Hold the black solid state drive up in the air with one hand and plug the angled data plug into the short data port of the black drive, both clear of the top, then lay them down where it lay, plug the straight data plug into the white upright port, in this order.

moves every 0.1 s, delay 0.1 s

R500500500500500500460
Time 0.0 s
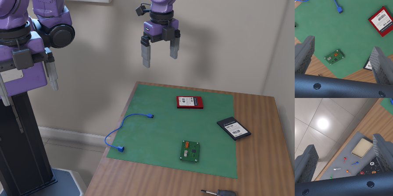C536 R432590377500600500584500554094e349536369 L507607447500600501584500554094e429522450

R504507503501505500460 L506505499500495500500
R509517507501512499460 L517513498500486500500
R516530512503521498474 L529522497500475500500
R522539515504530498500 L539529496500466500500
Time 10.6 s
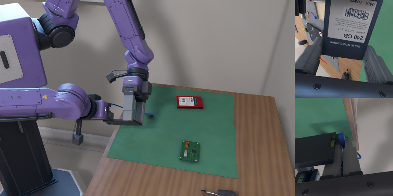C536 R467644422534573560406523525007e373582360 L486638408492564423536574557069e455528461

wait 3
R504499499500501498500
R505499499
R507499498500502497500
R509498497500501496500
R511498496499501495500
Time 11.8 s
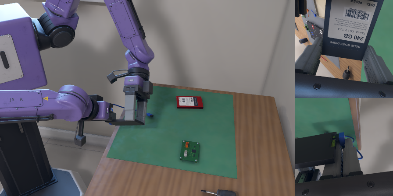C536 R469644422536572560407525526007e373584360 L488638408494563423538573557069e455528461

R496498500501502504500
R494498501502502505500
R494499501502501504500
R496499501501500503500
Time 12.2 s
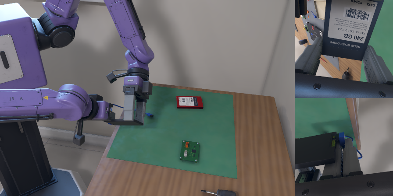C536 R468644422534572560406522527007e373583360 L487638408492564423536574557069e455528461

hold
hold
hold
R501500499499500496500
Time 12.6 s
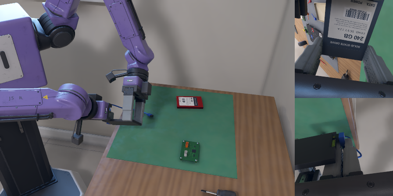C536 R467644422532573561406519527007e373583360 L486638408491564424535574557069e455528460

R503500498498500493500
R507500497497499491500
R510499496497499491500
R514498495497498491500
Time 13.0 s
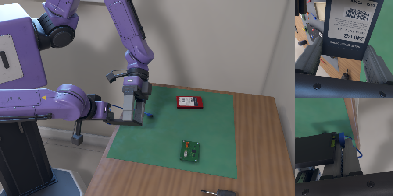C536 R467644422536572560407524527007e373583359 L486638408491564423536574557069e455528460

R516497494497499490500
hold
R512497495
hold
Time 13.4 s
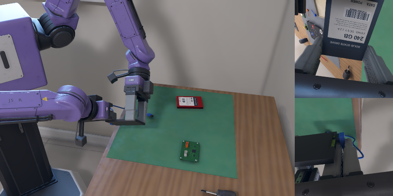C536 R470644422538571559408530524007e373584359 L488638408494563423538573557069e455528461

R507498497
R501498498500502501500
R494498500502503506500
R492499501503504508500
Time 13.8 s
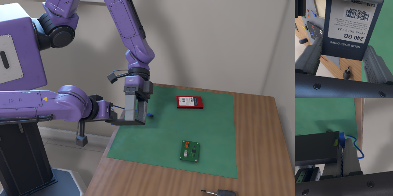C536 R470644422539571559408531524007e373584359 L488638408493563423538573557069e455528461

R493499502503503507500
R495499502
hold
hold
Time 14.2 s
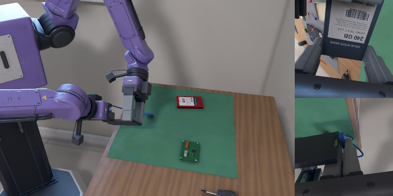C536 R468644422535572560407523528007e373583359 L486638408491564424535574557069e455528460

hold
R500500500
R501500500500500500512
hold
hold
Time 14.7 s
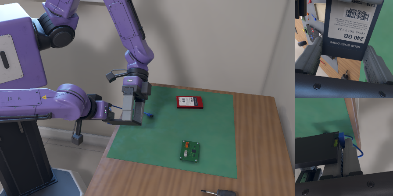C536 R468644422535572560407522528018e373583359 L486638408490564424535574558069e455528460

hold
hold
hold
R497492496
R492484492
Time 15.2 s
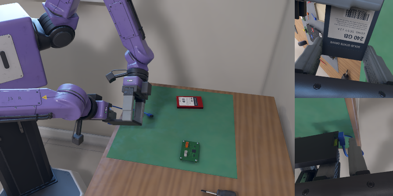C536 R468644422535572560407522528019e373583359 L486638408491564424535574557069e455528460

R481474487
R470469484e471474478 L501498500
R461470477e463473474 L509489503e493497497
R457474471 L521478506500499500500e486495491
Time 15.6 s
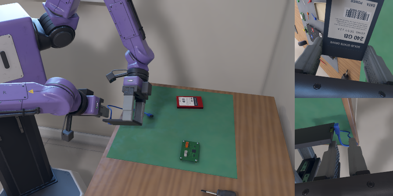C536 R461636418536572560407523529019e368578355 L486638408491564424535574557069e455528460

R455478465 L536466511503496504500e483494490
R457481464 L548461514506491509500e483496483
R464485469 L555462516511484517500e489500481
R473489478 L556468517515477522500e496504480
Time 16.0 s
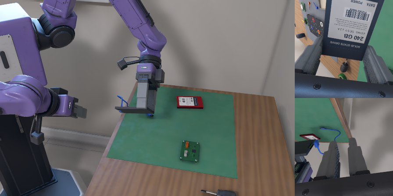C536 R446627405536572559407523529019e349570344 L500626413491567427524573564069e450526455

R484494488 L553476515517472525500e503507483
L550483515518469525500e508509484
L546489514518467524500e512512483
L544492513518466523500e514514482
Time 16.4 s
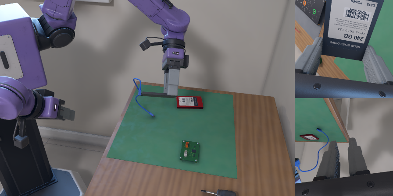C536 R442626402536572560407522528019e345569342 L516619417492577437486561578069e451528451

L541495512518464521500e516516482
L540498512517463520500e518517486
L538501512517462518500e519518488
L537504512517462517500e521521488
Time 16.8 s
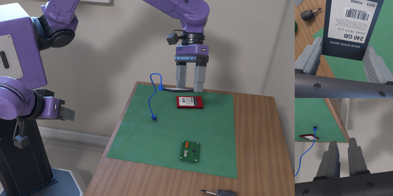C536 R442626402535572560407522528019e345569342 L531618422494589454437533570069e458535445

L536506512517462515500e520523486
L536509512516461513500e522526485
L536512512516460511500e522529486
L535515513516459509500e523531487
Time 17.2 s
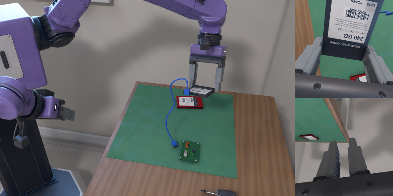C536 R442626402535572560407522528019e345569342 L542620426496595468411511544069e463541442

R500500500 L535519514516459507500e523534490
L535522514516459506500e524538492
L535529515515458504500
L535536516515459502500
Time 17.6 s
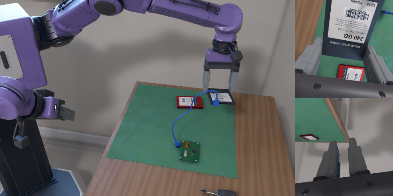C536 R442626402535572560407522528019e345569342 L554626430498599485400498499069e471552438

L534548517512465500500
L532557518509473499500
L526562517505483499500
L519561515
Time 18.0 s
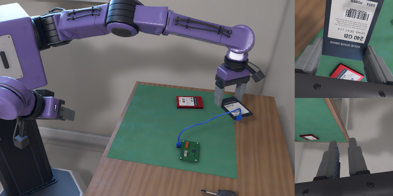C536 R442626402535572560407522528019e345569342 L565642436500600500408500461069e481568439

L511552511
L505540508
L501524505
hold
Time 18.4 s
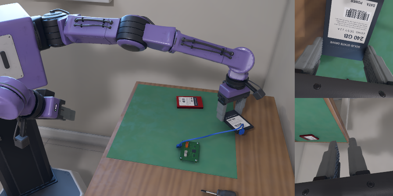C536 R442626402535572560407522528019e345569342 L569659440500600501410501457069e487582444

L500503501
hold
L500500500
hold
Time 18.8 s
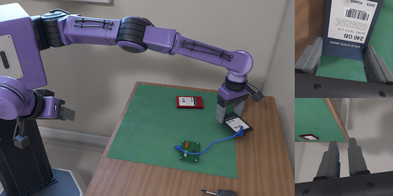C536 R442626402535572560407522528019e345569342 L569660440500600500410501457069e487583444

hold
hold
L488490498499501500500e489484483
L475479497e479465472
L459463496498504499500e465444462
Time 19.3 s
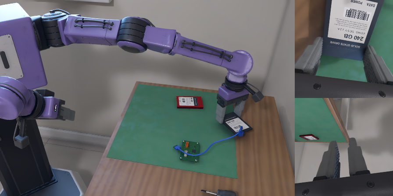C536 R442626402535572560407522528019e345569342 L568660440500600500410500457069e487583443

L448453498498506499500e457436466
L441447502498511499500e451435472
L440446507498515499500e448439481
L444448516499524498500
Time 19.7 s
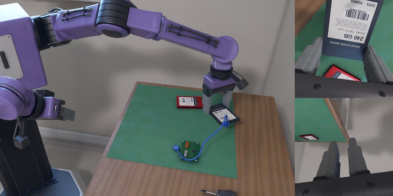C536 R442626402535572560407522528019e345569342 L553647439502600497407501463069e474563431

L450451523501531498500
L462460530503538496500
L474469534504542496500e474472508
L487480536506545496500e487481510
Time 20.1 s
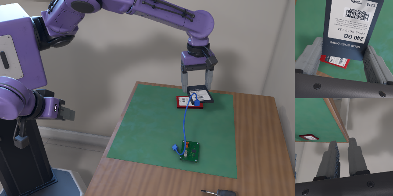C536 R442626402535572560407522528019e345569342 L536630445505600496400505494069e457546429

L497487536507546496500e496487511
L505494535508546496500e503491513
L510499535508545496500e509494514
L515505535509544496500
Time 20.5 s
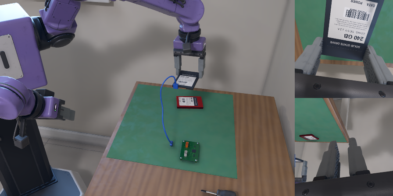C536 R442626402535572560407522528019e345569342 L534625457509600499411508545069e454540433

L521511534510543496500
L532522531511539497500
L541533526510530498500
L547542512505509499500
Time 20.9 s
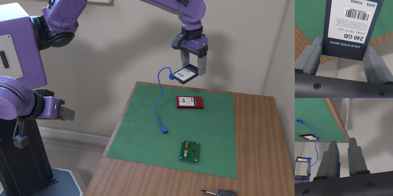C536 R442626402535572560407522528019e345569342 L540628469514599504444504583069e461540438

L548546498500486499500
L542543485495468500500e537550500
L533538477493459500500
L525533472493455500500
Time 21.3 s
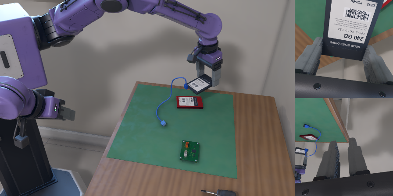C536 R442626402535572560407522528019e345569342 L555642470513599508441502581069e475554442

L520529469493454501500
L516527467493454501500
L514525466493454502500
L511524464494454502500
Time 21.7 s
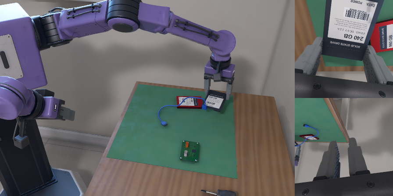C536 R442626402535572560407522528019e345569342 L563653461509599506409505541069e482567441

L510522462494455502500
L509519463495457502500
L508517465496461503500
L506513470497467503500
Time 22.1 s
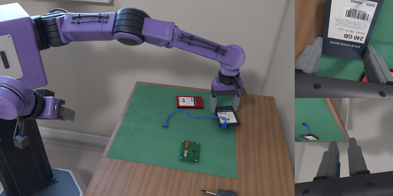C536 R442626402535572560407522528019e345569342 L567660449504600503401504490069e486578442

L504510477497475502500
L502508486498485501500
L500507493
L500505498
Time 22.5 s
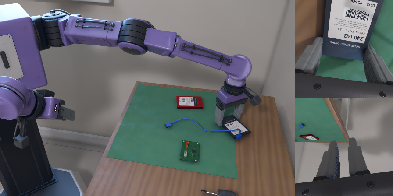C536 R442626402535572560407522528019e345569342 L569665440500600501409501459069e488586445

L500503500
hold
hold
hold
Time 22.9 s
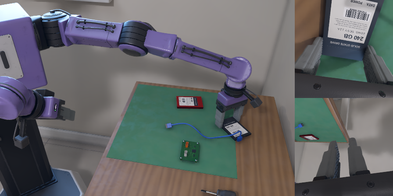C536 R442626402535572560407522528019e345569342 L569666440500600500410500457069e488587445

hold
hold
hold
hold
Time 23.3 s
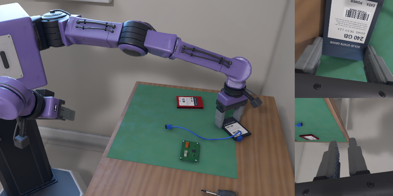C536 R442626402535572560407522528019e345569342 L569666440500600500410500457069e488587445

hold
hold
hold
hold
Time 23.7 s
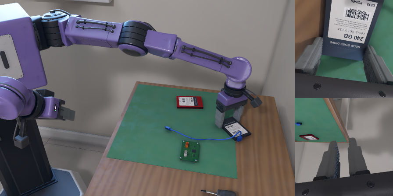C536 R442626402535572560407522528019e345569342 L569666440500600500410500457069e488587445

hold
hold
hold
hold
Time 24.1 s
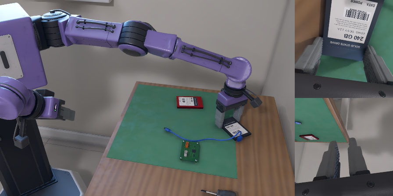C536 R442626402535572560407522528019e345569342 L569666440500600500410500457069e488587445

hold
hold
hold
hold
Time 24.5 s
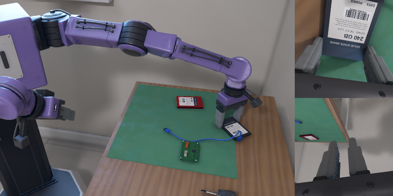C536 R442626402535572560407522528019e345569342 L569666440500600500410500457069e488587445

hold
hold
hold
hold
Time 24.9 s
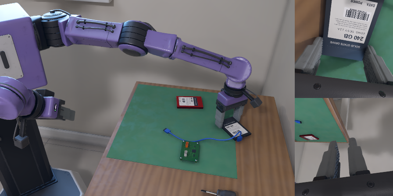C536 R442626402535572560407522528019e345569342 L569666440500600500410500457069e488587445

L499500500500500500514
hold
hold
hold
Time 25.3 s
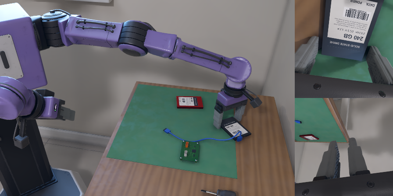C536 R442626402535572560407522528019e345569342 L568666440500600500410500457083e488587445

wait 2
L496485499e495488491
L490471497501502500500
L480462494503513503500
L469464493506526507500
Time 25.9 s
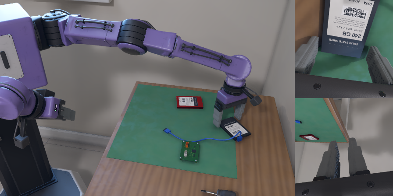C536 R442626402535572560407522528019e345569342 L568663440500600500409500457083e487583443

L464473493508538511500
L464481494509545514460
L466488495508549517460
L467492495506550520460e492499489
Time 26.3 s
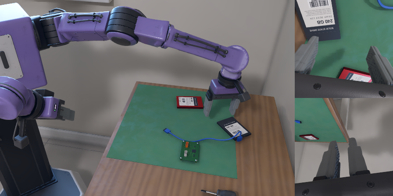C536 R442626402535572560407522528019e345569342 L557652437493599509401493492077e481573436

L467494495504550522484
L468496495503549523500
L468497495501548525500
L469498495500547526500
